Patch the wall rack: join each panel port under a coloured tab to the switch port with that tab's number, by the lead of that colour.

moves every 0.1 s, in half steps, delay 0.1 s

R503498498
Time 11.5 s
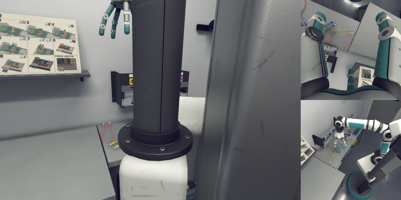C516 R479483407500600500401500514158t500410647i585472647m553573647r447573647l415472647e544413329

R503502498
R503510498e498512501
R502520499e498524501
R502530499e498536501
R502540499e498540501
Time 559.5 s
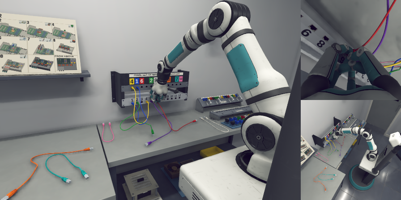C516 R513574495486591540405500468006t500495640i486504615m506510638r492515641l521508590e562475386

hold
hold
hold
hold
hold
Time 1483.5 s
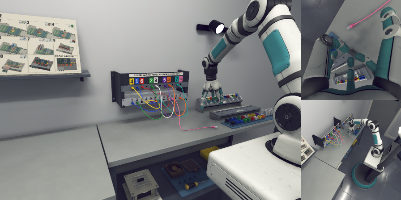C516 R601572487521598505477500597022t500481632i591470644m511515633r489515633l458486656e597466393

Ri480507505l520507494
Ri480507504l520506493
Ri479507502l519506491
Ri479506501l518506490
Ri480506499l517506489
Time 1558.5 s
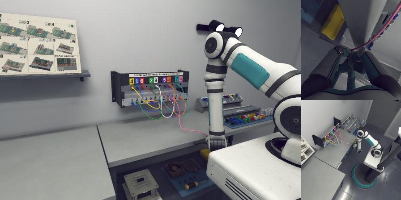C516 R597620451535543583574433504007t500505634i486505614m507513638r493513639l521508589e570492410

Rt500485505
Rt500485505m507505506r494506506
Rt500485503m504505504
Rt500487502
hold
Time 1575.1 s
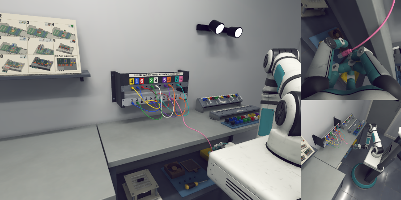C516 R593632445445541572578495562022t500474647i486504614m508511644r490515648l521507589e635506416

Rt500503498m505507503r496505500
Rr498503499
hold
Rm501501500r500500499
Rt500498501
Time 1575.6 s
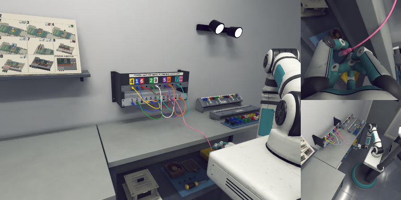C516 R593632445445541572578495563031t500477644i486504614m514519647r486520647l521507589e635506416

Rt500497502
Rt500497502
R499500498500498500500
R500502500499492506500
R501506502498486511500
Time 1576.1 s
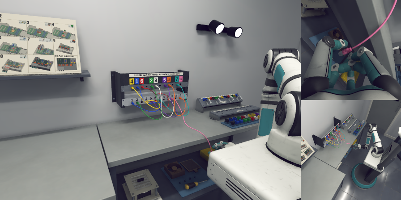C516 R593632445444541572578495563034t500474646i486504614m514520647r486520647l521507589e635506416

R503508501497484514500
R503508501497482514500
R501508502496482512500
R500508500496484512500
R500504500498490508500
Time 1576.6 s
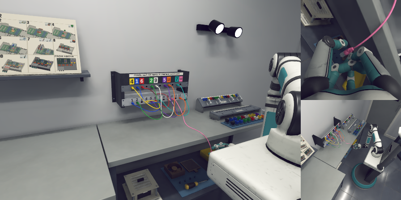C516 R593634445431536563569504572034t500474646i486504614m515520647r486520647l521507589e641510415

hold
hold
Rt500509500m496495500r504495500
Rt500508502
Rt500508502m496495500r504495500
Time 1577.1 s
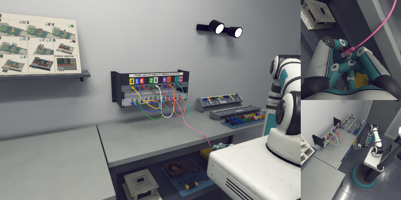C516 R593635445426534558564508576032t500476647i486504614m514519647r486519647l521507589e642512415

Rt500510500m496494500r504495500
Rm495494499r504494500
Rt500506498m495493497r505493498
Rt500505497m494491496r505492497
Rt500508495m494492496r506491496
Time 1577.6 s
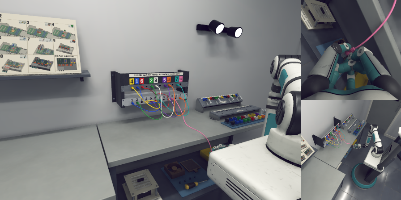C516 R593635445426534558564508576012t500488648i486504614m508511647r491513648l521507589e642512415

Rt500509495m494492496
Rt500510494m493492495
Rt500511493r505492495
Rt500512493
Rt500519489m492489491r507490494
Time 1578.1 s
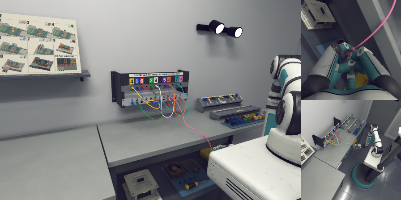C516 R593635445426534558564508576006t500488647i486504614m505507645r492511648l521507589e642512415

Rt500522487r508489492
hold
Rt500522487r508488492
hold
Rt500521488
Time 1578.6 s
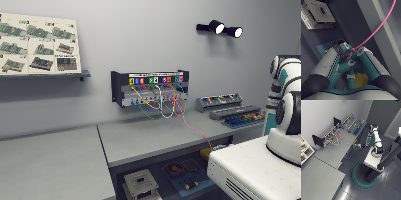C516 R593635445426534558564508576006t500490647i486504614m504508646r492512648l521507589e642512415

Rt500519489m493487491
hold
hold
hold
R502490496496498491500
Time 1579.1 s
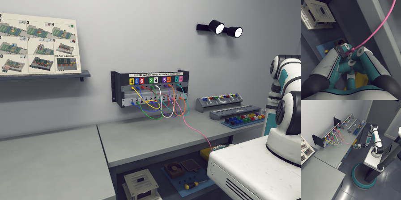C516 R593635445426534558564508576006t500491649i486504614m504508646r492512648l521507589e642512415

R504482495495494482500
R504476495492494474500
R504474495491494470500
R506470494494492466500
R506472494494492463500
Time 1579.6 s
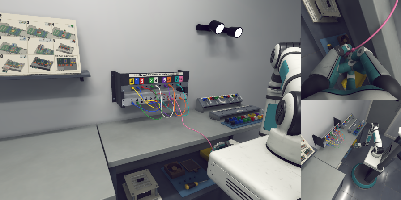C516 R594632445430547554562502578006t500491649i486504614m504508646r492512648l521507589e637498412

R504476495496494469500
R502480496496494476500
R502482496495496479500
R503482498498496479500
R503484498498496479500
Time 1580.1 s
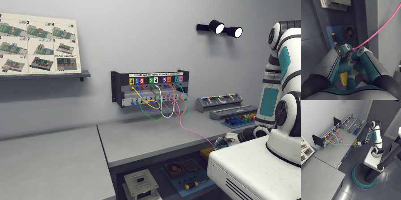C516 R595626443444568547556489582006t500491649i486504614m504508646r492512648l521507589e627482405

R503484498497494478500
R501484497497494478500
R501482497498496479500
R502482499500496478500
R503482501500496478500
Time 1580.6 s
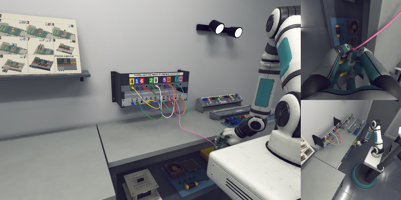C516 R596622443457579544549480585006t500491649i486504614m504508646r492512648l521507589e618472398

R502484499498496479500
R502484499498496479500
R500484500497496478500
R501482502495496479500
R501482502497496481500
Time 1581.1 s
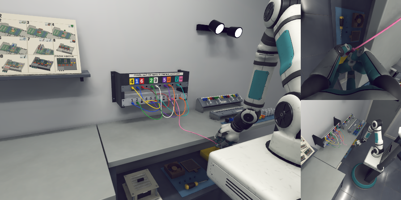C516 R597618443472587541541472587006t500491649i486504614m504508646r492512648l521507589e610465392

R502482503497496481500
R502478506495496475500
R500474510491496470500
R496478505492498477500
R498484504493500486500
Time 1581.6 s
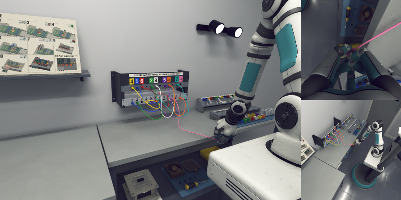C516 R598613445490593536531468590006t500491649i486504614m504508646r492512648l521507589e603460385

R503486508497502488500
R507486510497502488500
R503488508495502489500
R498484508490502490500
R496476512482506488500
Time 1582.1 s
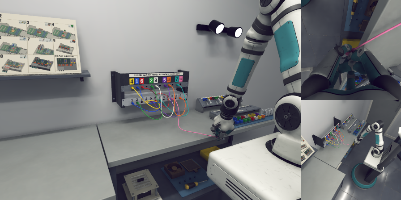C516 R598610446501595532528469591006t500491649i486504614m504508646r492512648l521507589e599459382

R498470518476510490500
R496468522472514495500
R497472521474514501500
R498478518479512505500
R500484514481512508500
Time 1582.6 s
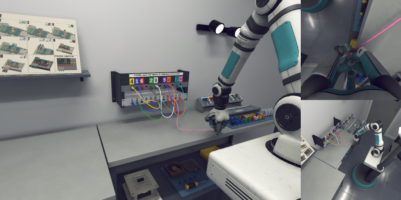C516 R597603450511598514533484593006t500491649i486504614m504508646r492512648l521507589e597459383

R500484514482512510500
R500488510488508508500
R501494504495504503500
hold
hold
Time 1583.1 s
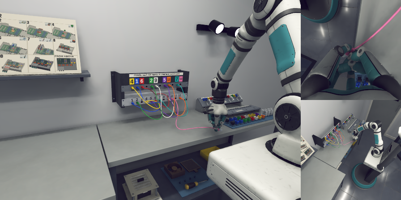C516 R596600454505600498542500591006t500491649i486504614m504508646r492512648l521507589e598462387

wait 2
R503498498
hold
R503500498
R502500499
hold
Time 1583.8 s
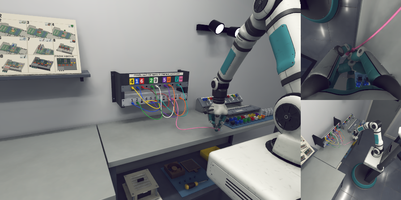C516 R597600454505600498542500591006t500491649i486504614m504508646r492512648l521507589e598462387

hold
R510478518500474500500
R516460538501448497500
R519450545499438496500
R518452544499438496500
R519452545499438496500
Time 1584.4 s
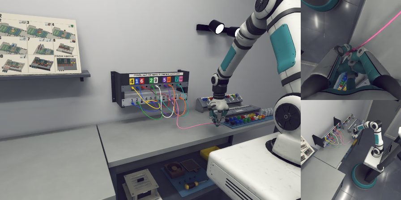C516 R599593460507600500514499599006t500491649i486504614m504508646r492512648l521507589e599461386

R516452545500436493500
R504454541500436493500
R491456537503436493500
R488458535504436495500
R486458533504436495500
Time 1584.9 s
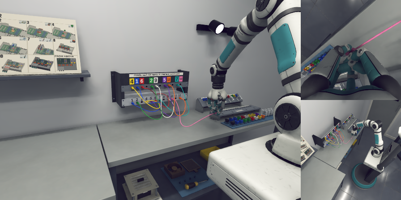C516 R601581472511599505456500590006t500491649i486504614m504508646r492512648l521507589e599461385

R488458535503438493500
R486458536503438491500
R486458536503436491500
R485460535503438491500
R477464530504444492500
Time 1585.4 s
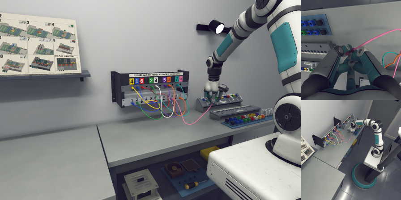C516 R597571481512598514417502556006t500491649i486504614m504508646r492512648l521507589e598460384

R467468527507450496500
R462470523506454498500
R461470524506454498500
R461470524506454498500
R462470526507454496500
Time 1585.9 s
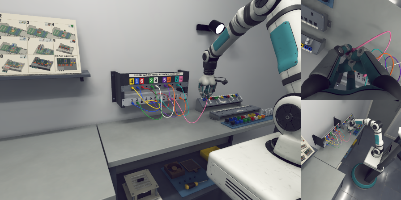C516 R588562490507597524400506506006t500491649i486504614m504508646r492512648l521507589e596459383

R461470524508454494500
R461472524509456496500
R464474522508462497500
R469478521506470498500
R470482520504480499500
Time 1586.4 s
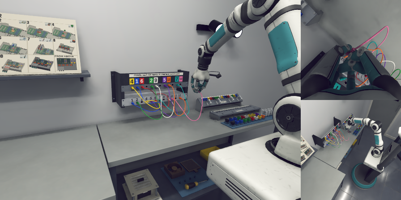C516 R577555497500595532406511467006t500491649i486504614m504508646r492512648l521507589e594460383

R472488519504488499500
R472490519504492499500
R474490518503492501500
R472490516503492501500
R474490518503492501500
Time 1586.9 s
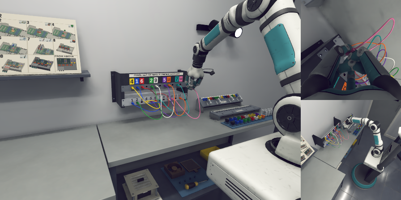C516 R569551503496594535412513455006t500491649i486504614m504508646r492512648l521507589e592462386

R474490518503492501500
R475490517504492499500
R480494513
R486496512
R491498511500498500500
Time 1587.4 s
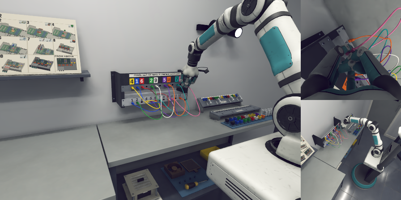C516 R562549508494593537415515450006t500491649i486504614m504508646r492512648l521507589e589464389

R493498512
R495498511
R496498508
R498498504
hold
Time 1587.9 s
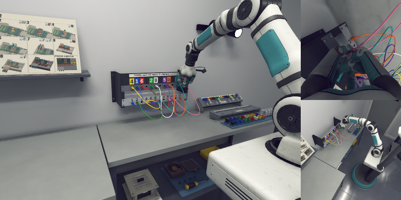C516 R559549511494593537415515449006t500491649i486504614m504508646r492512648l521507589e588466392

hold
hold
hold
R501498502
R498498504
R497498507
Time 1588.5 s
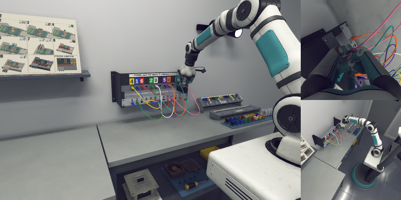C516 R559549512494593537415515449006t500491649i486504614m504508646r492512648l521507589e588467393

R497498507
R499498506
R498498504
R499498503
R499498503
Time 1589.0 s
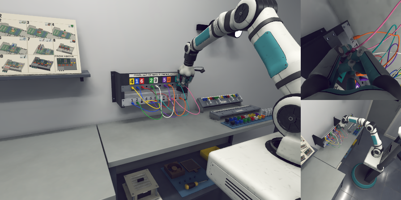C516 R558550514494593537415515449006t500491649i486504614m504508646r492512648l521507589e587468394

R502500503
R502502503
R502502503
R504502502
hold
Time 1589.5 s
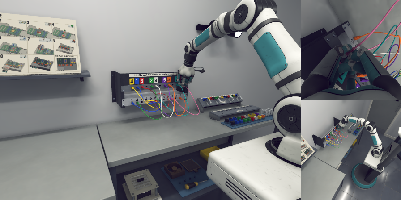C516 R558550514494593537415515449006t500491649i486504614m505508646r493513648l521507589e587469395

R506502501
R507500503
R507500503
R504500502500502500500
R504498502500504500500
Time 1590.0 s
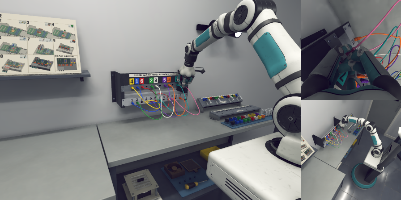C516 R559551515494593537415515449006t500491649i486504614m505508646r493513648l521507589e587469395

R503498501500506500500
R500498500500506500500
R500500500500506500500
R498500501500506500500
R498498501500508500500
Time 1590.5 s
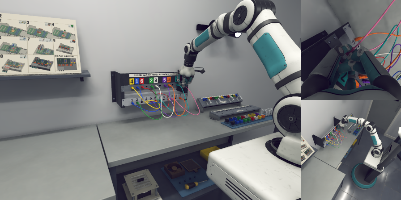C516 R559550515496593537413515453006t500491649i486504614m506508646r495514648l521507589e587469396

R497498499500510500500
R497500499500510500500
R494500499500510500500
R494500499500510500500
R494500499500510500500t500501499
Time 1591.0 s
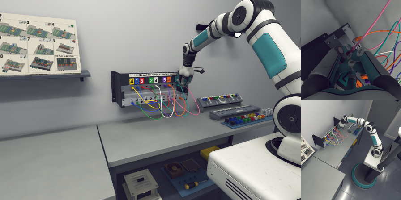C516 R558550515498593537409514460005t500491649i486504614m506507646r496513648l521507589e586470396

R494500499500510500500t500498499r503488494
R494500499500508500500t500496500r502489495
R497498499500506500500t500501499m491493494r501493497
Rt500508496m491496495r500495498
Rt500516493m492493493r502494496
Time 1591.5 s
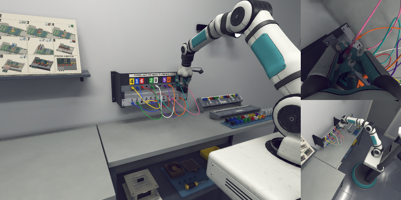C516 R557551515501593537407514466005t500482651i486504614m506500643r497508645l521507589e585470396

hold
hold
Rt500517492
Rt500520490
R497500499t500523488
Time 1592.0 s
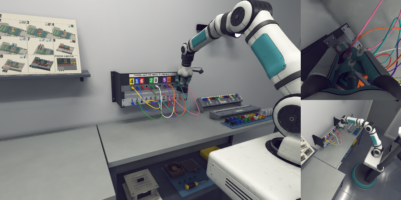C516 R557550515501593537407514466004t500485651i486504614m506501643r497509646l521507589e585470396

R496500498
R493500497t500523488m491491492
R493500497
R492500496
R491500497
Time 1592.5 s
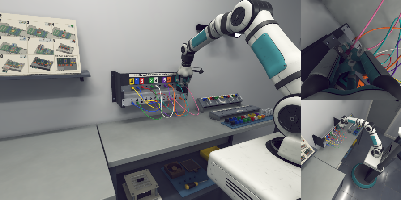C516 R557550515501593537407514467004t500486651i486504614m506502644r497509646l521507589e585470396

hold
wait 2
R498500497
R503500498
R507500493
R509502489
